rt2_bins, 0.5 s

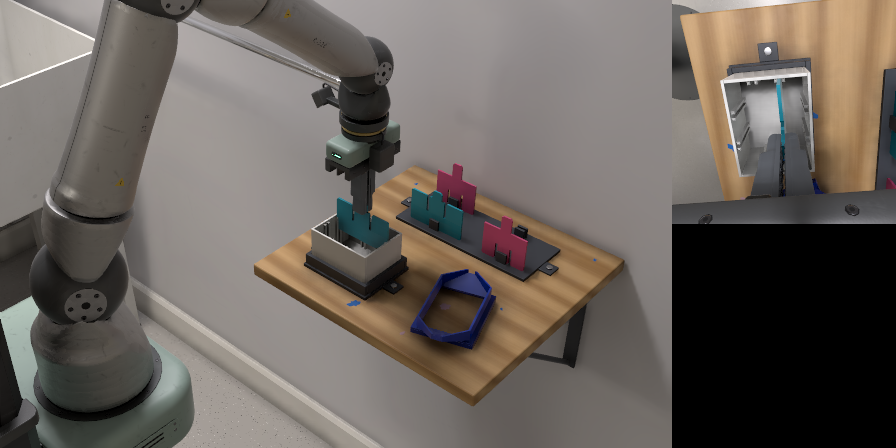R 468 -83 113, 0 0 -100, 100 0 0, 2. Base. Camera -418 -851 899, 60 56 -57, 68 -73 0

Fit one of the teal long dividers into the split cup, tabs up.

0 128 128 101 128 128 128 255 128 128 128
